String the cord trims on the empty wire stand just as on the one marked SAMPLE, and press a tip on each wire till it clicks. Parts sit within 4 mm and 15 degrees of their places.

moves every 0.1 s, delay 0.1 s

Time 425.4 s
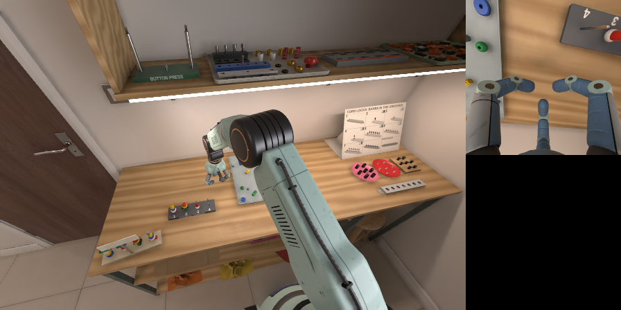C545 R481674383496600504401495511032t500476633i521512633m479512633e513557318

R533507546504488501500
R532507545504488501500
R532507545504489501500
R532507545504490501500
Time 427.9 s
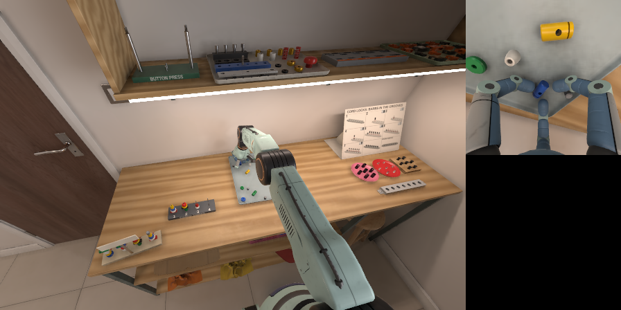C545 R510692424490599510402493479032t500476633i521512633m479512633e531601337

hold
Rt500506500i495497500m504498500
Ri491495500
Rt500505500i495497500m504498500
Rt500504500i495497500m504497500
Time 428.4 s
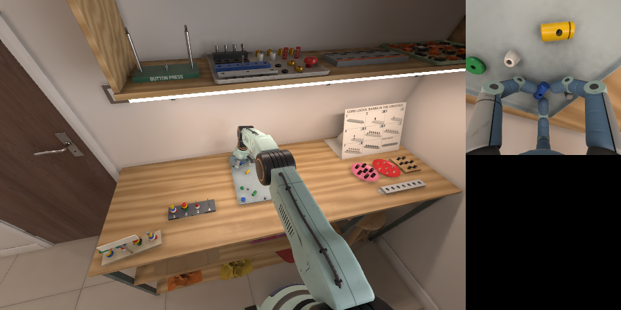C545 R510692424490599510402493479022t500481633i516509633m482510633e531601337

Rt500500499i498499499m502499499
Rt500501498i496497497m503498497
hold
Rt500504498m503497498
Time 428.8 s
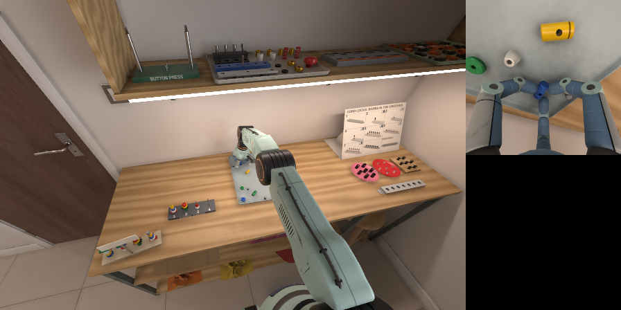C545 R510692424490599510402493479019t500481633i513508632m484510632e531601337

Ri499498499
Ri499498500
Rt500503499m502497499
R500499500
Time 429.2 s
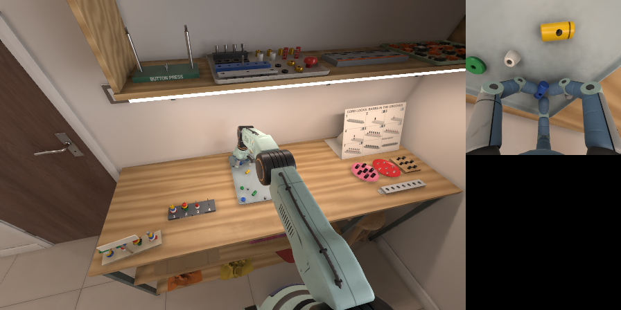C545 R510692424490599510402493479018t500482632i512508632m485510632e531601337

R500494500
R499487499
R493478491500502500500
R486473480500504499500
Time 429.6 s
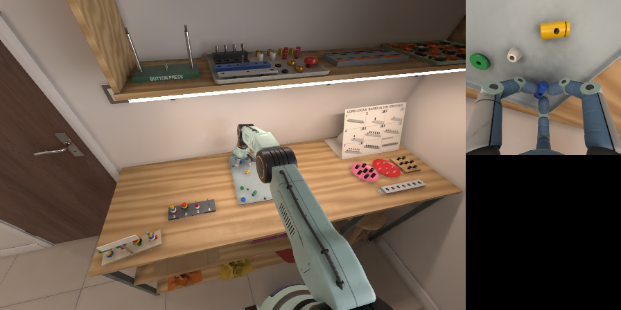C545 R509689423490599510402493480018t500481633i512508632m485509632e531598337

R478477468499511499500
R471485460498519499500
R468489457498525499500
R468490457498528499500
